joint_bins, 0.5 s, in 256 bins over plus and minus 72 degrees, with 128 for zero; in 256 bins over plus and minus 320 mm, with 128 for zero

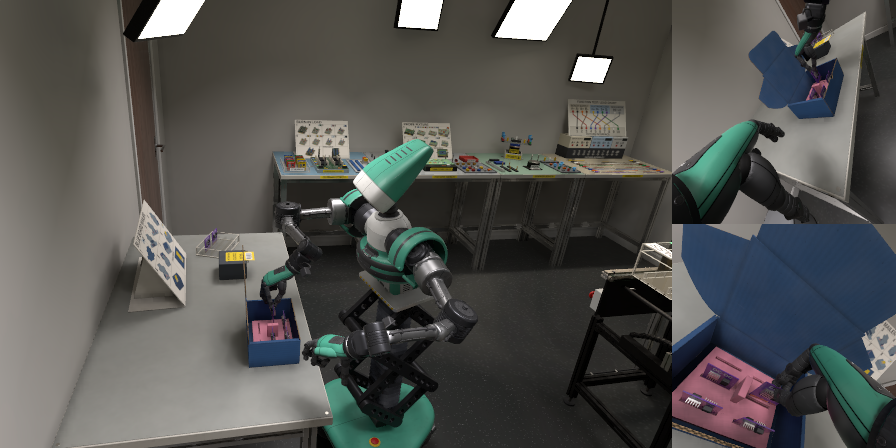R joints 98 11 -87 99 50 -102 100, 504 57 973, 7 -1 -100, 95 -30 7, 0, tips 15 39 124, 25 50 126, 6 52 125, -10 43 56, -22 42 51. L joints 57 77 -29 73 121 -87 -65, 491 458 1023, 9 -18 -98, -48 85 -20, 96, tips 15 12 123, 23 -106 124, 6 -106 125, -10 -40 66, -21 -39 60. Torso joints 227. Base. Camera 935 1327 1845, -42 -82 -40, -90 43 7

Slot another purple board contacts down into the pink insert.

124 130 124 131 121 130 135 0 128 128 128 128 127 128 128 128 128 128 128 128 128 128 128 128 128 128 128 128 128 128 255 128 128 128 128 128 128 128 128 128 128 128 128 128 128 128 128 128 128 128
